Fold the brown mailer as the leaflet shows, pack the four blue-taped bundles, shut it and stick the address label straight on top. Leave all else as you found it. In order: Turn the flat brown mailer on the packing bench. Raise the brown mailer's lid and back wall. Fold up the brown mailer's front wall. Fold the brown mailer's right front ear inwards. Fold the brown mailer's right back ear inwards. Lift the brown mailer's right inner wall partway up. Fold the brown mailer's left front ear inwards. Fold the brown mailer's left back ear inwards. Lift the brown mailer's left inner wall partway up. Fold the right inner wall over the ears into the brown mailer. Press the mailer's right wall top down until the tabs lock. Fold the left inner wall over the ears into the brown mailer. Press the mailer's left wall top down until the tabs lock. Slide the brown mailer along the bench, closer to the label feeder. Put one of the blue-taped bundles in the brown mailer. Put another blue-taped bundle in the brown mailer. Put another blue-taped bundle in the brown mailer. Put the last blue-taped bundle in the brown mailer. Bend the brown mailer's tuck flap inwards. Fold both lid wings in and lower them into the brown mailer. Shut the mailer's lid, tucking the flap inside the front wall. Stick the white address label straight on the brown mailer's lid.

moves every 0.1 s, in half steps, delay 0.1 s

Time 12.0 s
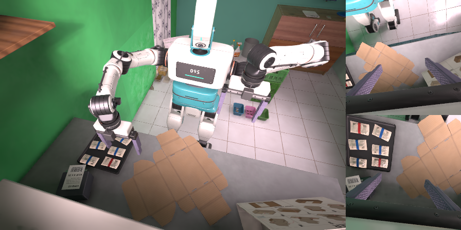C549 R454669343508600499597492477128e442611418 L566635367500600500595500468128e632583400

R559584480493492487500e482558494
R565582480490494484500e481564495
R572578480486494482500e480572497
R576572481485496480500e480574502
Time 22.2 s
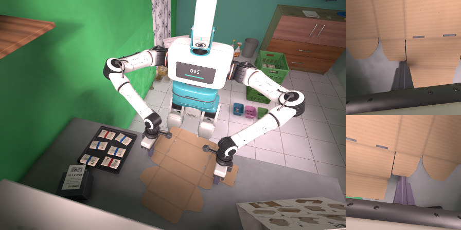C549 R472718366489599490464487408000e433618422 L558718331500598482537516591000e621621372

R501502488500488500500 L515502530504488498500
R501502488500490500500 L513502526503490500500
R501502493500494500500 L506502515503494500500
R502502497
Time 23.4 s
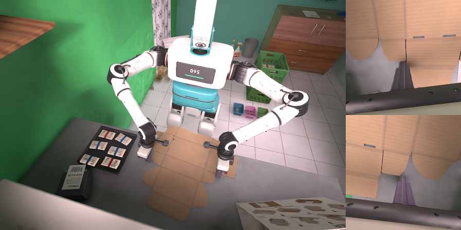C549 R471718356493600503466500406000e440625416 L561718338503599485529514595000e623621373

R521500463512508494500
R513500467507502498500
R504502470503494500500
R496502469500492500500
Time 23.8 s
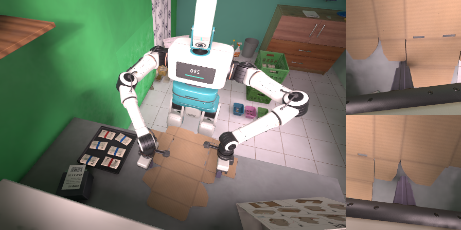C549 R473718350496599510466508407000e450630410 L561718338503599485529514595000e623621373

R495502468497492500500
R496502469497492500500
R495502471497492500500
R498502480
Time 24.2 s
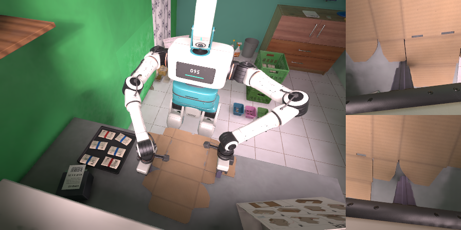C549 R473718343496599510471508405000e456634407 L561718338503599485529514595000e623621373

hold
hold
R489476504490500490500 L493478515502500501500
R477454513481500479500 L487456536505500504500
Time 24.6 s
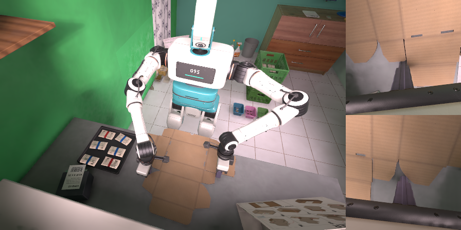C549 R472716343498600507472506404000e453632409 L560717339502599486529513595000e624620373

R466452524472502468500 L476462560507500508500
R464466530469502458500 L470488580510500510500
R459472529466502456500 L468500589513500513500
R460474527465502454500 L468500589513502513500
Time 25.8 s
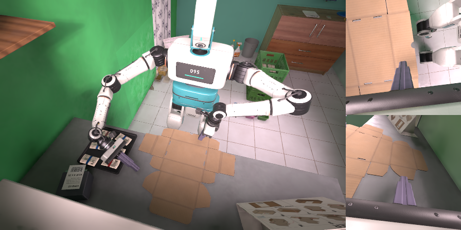C549 R461709339578545457461481410000e418657440 L540711394478597509529497596000e625621374

L483516550508502506500
L491530521503502502500
L496528505
L500518500e497508498
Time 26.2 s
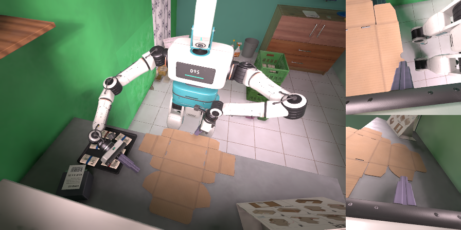C549 R461708339578544456461480410000e418658440 L538716401476596513530495595000e622625372

L501512498e498502499
L500512497e498506499
L500514497e497506498
L500514497e497506498
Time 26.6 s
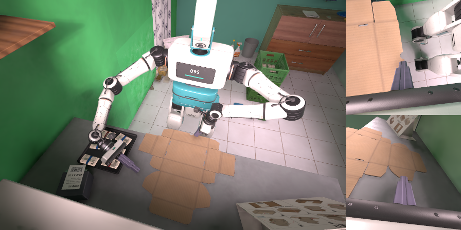C549 R461708339578544456461480410000e418658440 L538719401475596513530495595000e621626371

L500514497e500506497
L500514497e500504497
L500508497
hold
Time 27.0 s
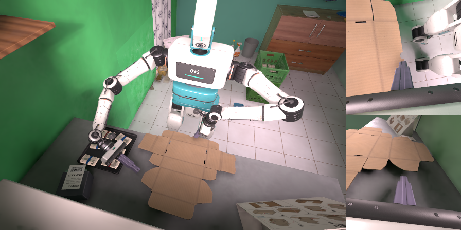C549 R461708339578544456461480410000e418658440 L538721400475596513530495595000e620627371

hold
R536510487
R571520475
R586522471
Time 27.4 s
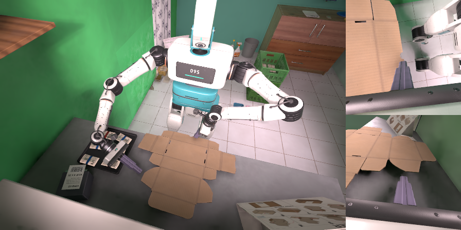C549 R469710336578544456461480410000e421659438 L538721400475596513530495595000e620626371

R584518472
R585512473
R581504475 L500500500
R550500486e515496481 L502492501
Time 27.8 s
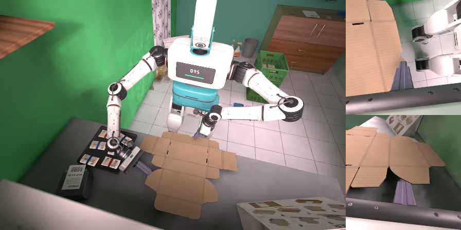C549 R487713331578545456461481410000e427662432 L538721400476596513530495595000e620626371

R516498492 L502482501
L500474503499500502500
L498472499496498505500
L492468484488496518500
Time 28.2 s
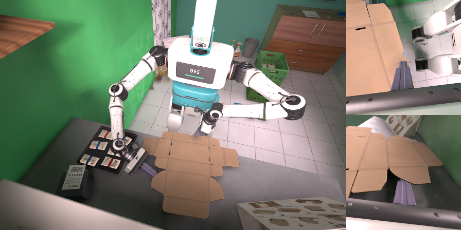C549 R489713330578544456461480410000e427661431 L538716400474596511529497596000e623624372

L485468470477496533500
L478478460476496540500
L470490454478498544500
L468496450476498547500
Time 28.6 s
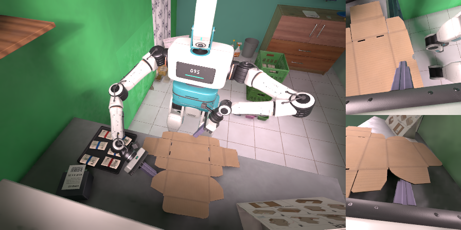C549 R489713330578544456461480410000e427661431 L533711392447585495524520595000e638630380

L472496455473498547500
L481496469478496534500
L491498483486496517500
L493500489490496510500
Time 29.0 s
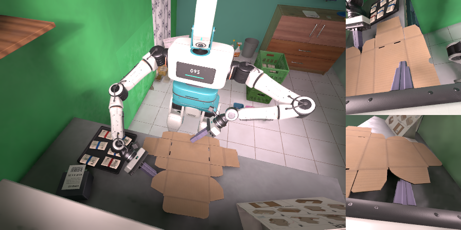C549 R489713330578545456461480410000e427661431 L528711385428567482515540591000e648641387

L493500492494496508500
L495498493494496508500e510532516
L495500491492496507500e515544522
L491500495492498507500e515558530
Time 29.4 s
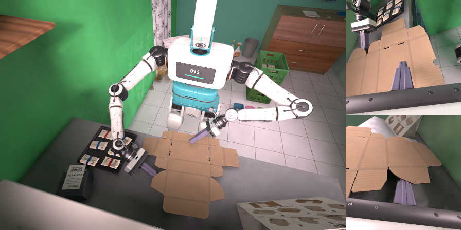C549 R489713330578544456461480410000e427661431 L527711384425562477510545589000e650648391

L491498495493498509500e515564540
L497500490492496507500e516566548
L496500492492496507500e513566551
L492498497493498509500e508564555
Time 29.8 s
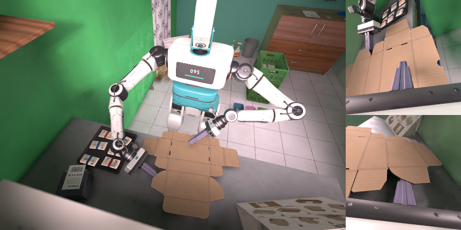C549 R489713330578544456461480410000e427661431 L526710382423556472505551586000e653662400

L497500490492496507500e506566561
L503512490495494503500e502552552
L505526494e500534538
L501530498e498528529
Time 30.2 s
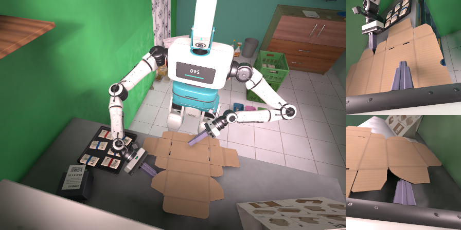C549 R489713330578544456461480410000e427661431 L526713380422553467501554584000e653673411

L499532502e496528525
R504476508 L500528500e496518518
R506442518 Le497510508
R508426529
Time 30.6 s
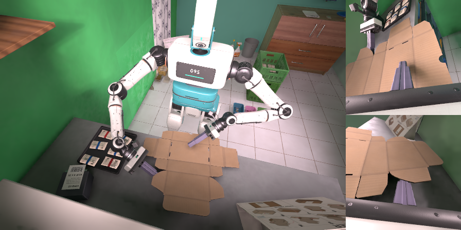C549 R490707332578544456461480410000e424658433 L525714381420550467500555583000e653676415

R512430540
R516438551
R518446558
R521456567
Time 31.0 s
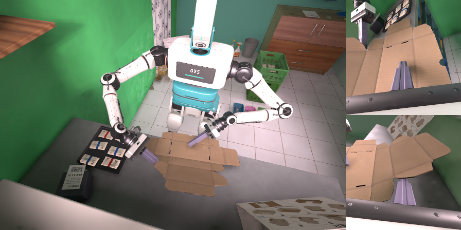C549 R492692342577545455460480411000e415649441 L525713381419549467500556583000e654676415

R526466574
R534480580e473474547
R541490581e479472539
R546502577e485480532
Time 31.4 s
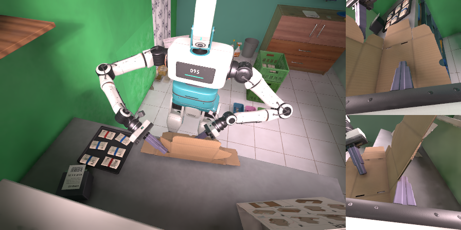C549 R497687358577544454459479411000e408642453 L525714381419549467500555583000e654676415

R550512573
R554524571
R555534569
R543530549
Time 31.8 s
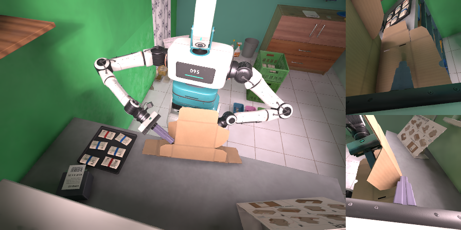C549 R504690372577544453458479412000e406639458 L525713382419549468500555583000e654676415

R532518528 L507532491
hold
hold
hold
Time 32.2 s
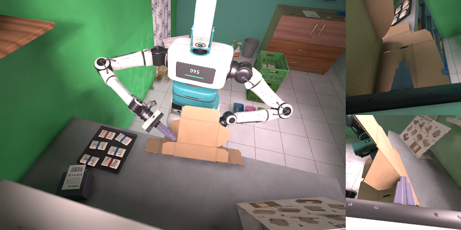C549 R506692375577544454459479411000e406639458 L525713382419549467500555583000e654676416

hold
hold
R513520500506488502500
R509534492506480505500
R507542491506478505500
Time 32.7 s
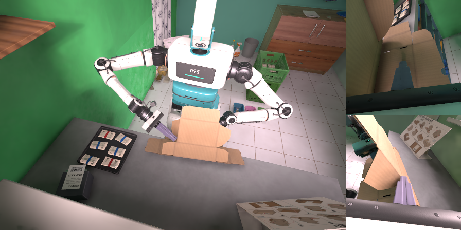C549 R506693374578546457463479410000e407642456 L525714382419549467500555583000e654677416

R508540493508480503500
R508536496508480503500
R510532497506480505500
R509522502
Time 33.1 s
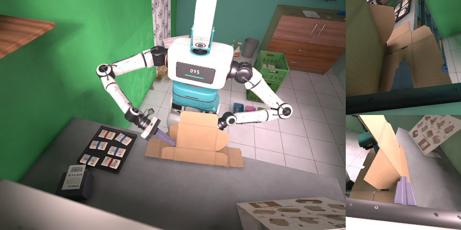C549 R505700371581550470476482405000e410647450 L525715381420550467500555584000e653677415

hold
hold
R511508506503496500500
hold
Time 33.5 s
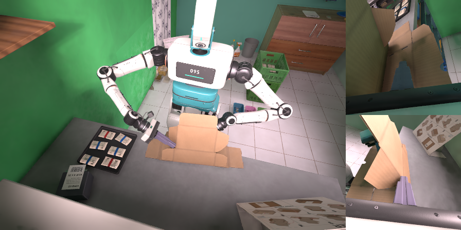C549 R505701371581551472478482404000e410647450 L525715381420550467500554584000e653677415

hold
R489468504
R464432500503498502500
R432442492505498509500
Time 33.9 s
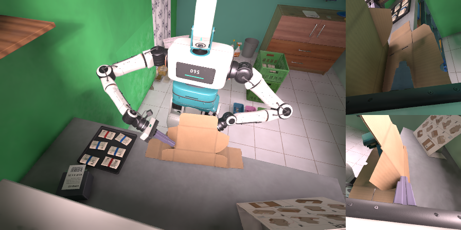C549 R502694371581552473479483404000e409643452 L525715381420550467500555584000e653677415

R411476490509498517500e493458509
R404500486513498526500
R414512480512498533500
R441536468512500546500
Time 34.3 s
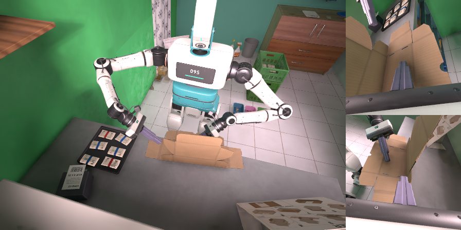C549 R482691369571568479484487402000e408635452 L525715381420551468500554584000e653677415

R467558458512502556500
R479564453510504561500
R480564454510504561500
R484562459508502555500
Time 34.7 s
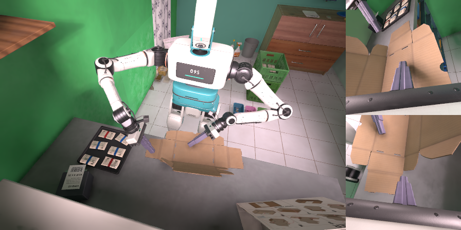C549 R476704360534593485487489401000e419626434 L525715381420551468500554584000e653677415

R488560470508502545500
R494558485504502531500
R498552499501502518500e528498474
R498532516499504507500
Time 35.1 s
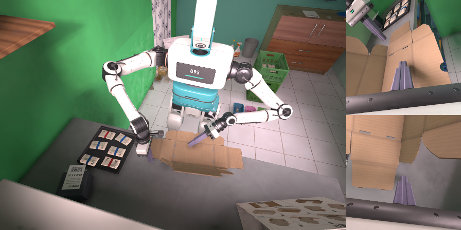C549 R475717356510599489488490401000e430624423 L525715381420551468500554584000e653677415

R495510529499508502500
R491502534500512500500
R490502533501516498500
R490502535503518500500
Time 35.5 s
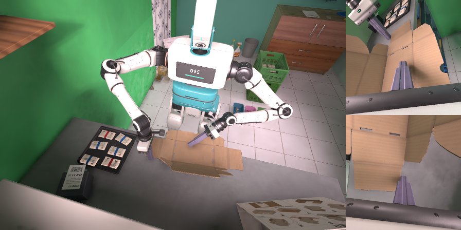C549 R473718362508599487479489403000e426622427 L525715381420551467500555584000e653677415

R490502535503516500500
R494502523
R498502509503502500500
hold
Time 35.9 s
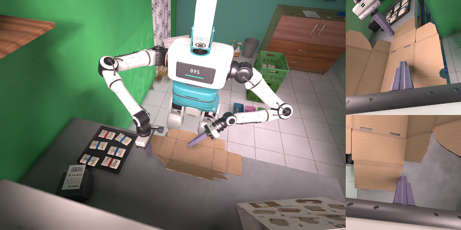C549 R471718367507599487472489405000e424621430 L525715381420551467500555584000e653677415

hold
R509468505501498498500
R520440513500496497500 L504514495504500495500
R535450546499496494500 L510494485511502489500
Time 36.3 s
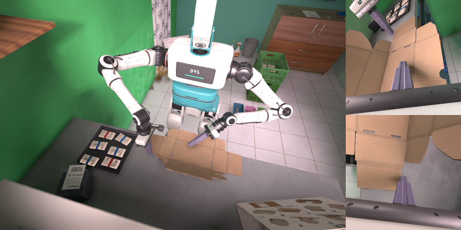C549 R474711369508599487473489404000e423617431 L525715381420551468501554584000e653676414

R545478579502498491500e477478535 L520476472521504483500
R542492582502500491500e478484534 L523478465528508481500
R539494574501500493500e485488526 L527492463532510479500
R537494570501500493500 L531500458535510479500
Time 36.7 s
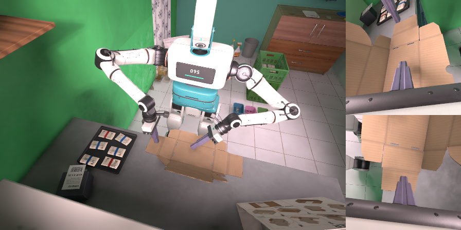C549 R483708385514598487473491404000e419614438 L530712373427567483512536592000e653665402

R542494582501498493500 L534504450541512477500
R552494592500498490500 L534504450545514475500
R561496584500500490500 L520510472530510485500
R573500568e526488467 L507522495509504495500
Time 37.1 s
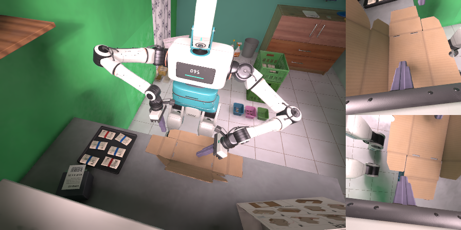C549 R494706404520597486473492404000e417613442 L536713364438578510524507597000e645663392

R593508543500500500500e564484423 L503532502
R606514520e595492399 L501530498
R613518513499500502500 L501522498
R608520509499500502500 L503524500
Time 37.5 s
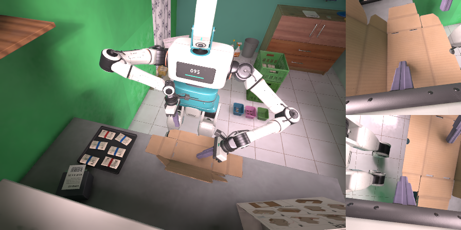C549 R516709411519597485474491404000e436611422 L537716364438578510524507597000e645664392

R590524505498502503500
R567530499495502503500
R535538495492500504500
R510544490492500504500e543522481
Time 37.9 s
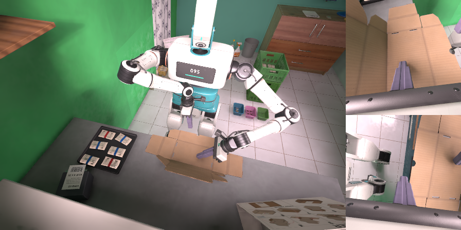C549 R531715412515597482473486405000e455616410 L537716364438578510524507597000e645664392

R500548487491502505500
R497546485491502505500
R493526479489500504500
R491502473490500503500
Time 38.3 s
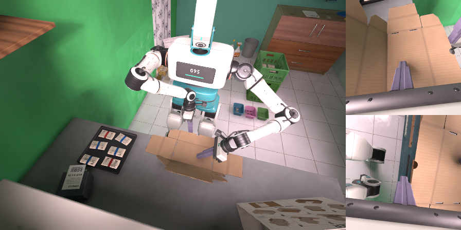C549 R531724408511596474473478406000e461621407 L537716364438578510524507597000e645664392

R491482475493502502500
R495468481
R496456479498500499500
R496448476499498494500e473456522
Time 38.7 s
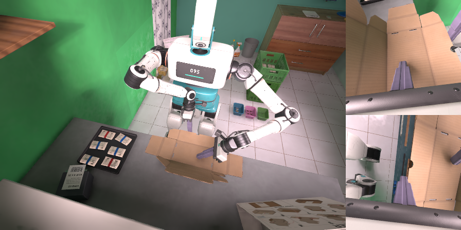C549 R529718405510595472473475407000e459616409 L537716363438578509524508597000e645664392

R493446467502498491500e453460527
R492446458504498485500e440472534
R488454450506498482500e430486537
R486462443506498482500
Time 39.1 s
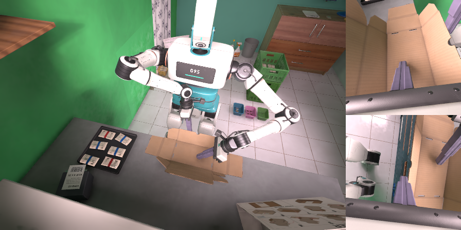C549 R528707398520595476473481406000e447610415 L537716363438578509524508597000e645664393

R484476439505498481500
R484488436505498481500
R482504435504498482500
R484516439501498486500
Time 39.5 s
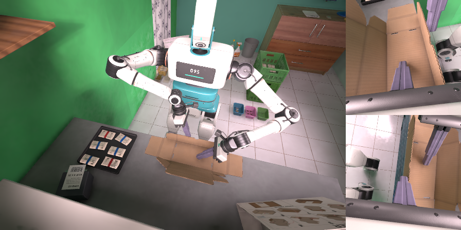C549 R524705385533592480473489404000e435616421 L537716363438578509524508597000e645664393

R490516461499500492500
hold
hold
R498500493
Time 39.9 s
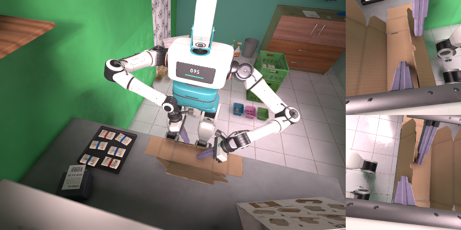C549 R523707381537591481472491404000e433619421 L537716363438578509524508597000e645664393

hold
R500500484497498500500
R499498482498496499500
R496488512498498496500
R492482549499500492500
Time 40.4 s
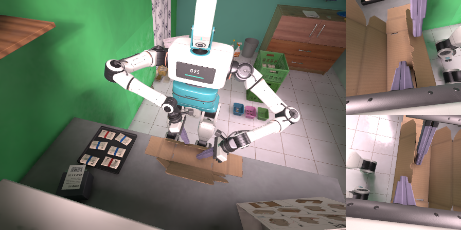C549 R523706380538591481474491404000e432620422 L537716363438578509524508597000e645664393

R486494573503498490500e455496541
R482512575506496489500e454506542
R480526574509496489500
R474534569512498492500
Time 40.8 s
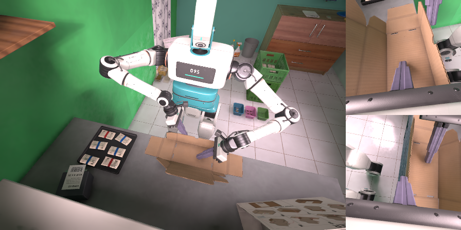C549 R520706395545588483475494403000e422621431 L537716363437578509524508597000e645664393

R441526555505500504500
R412516540498502516500
R420508508495502516500e469484552
R443504473493502512500
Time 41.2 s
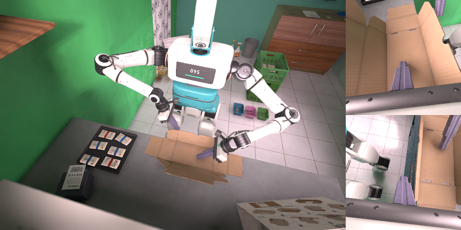C549 R506711406541590484474494404000e413622444 L537716363438578509524508597000e645664393

R464500446494502508500
R475496432493502505500
R490494426490502500500
R506492428488502493500
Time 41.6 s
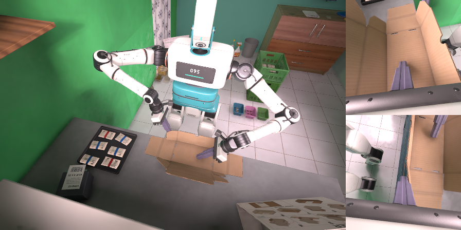C549 R499710394537590478473488404000e414622443 L537716363438578509524508597000e645664393

R527488440488500486500e507508485
R546484458492500478500e506512487
R560488479495498473500e506522487
R565494498503496474500
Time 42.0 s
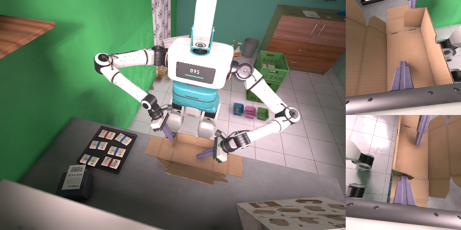C549 R506708383548583472472485405000e415625440 L537716363438578509524508597000e645664393

R564504520513494480500
R556512532520492488500
R534510524514494496500
R508502503
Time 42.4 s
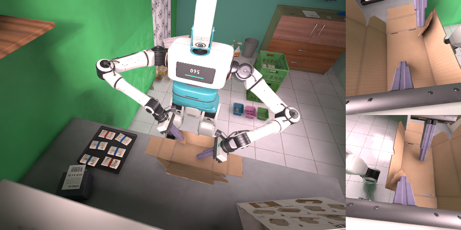C549 R519709388559579483475498403000e418629434 L537716363438578509524508597000e645664393

R477484474493502502500
R447472451486506504500
R423480446490504510500
R409496451500502513500
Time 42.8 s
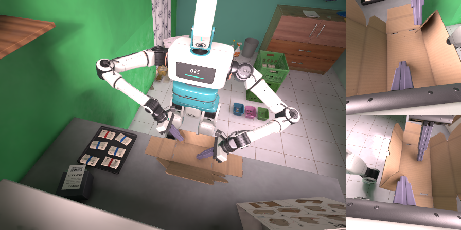C549 R511705381557579477473492404000e415628439 L537716363438578509524508597000e645664393

R402510453507500513500e490500515
R402520456508498512500e498508503
R405524453510498510500e503514492
R413526446511500509500e513516477
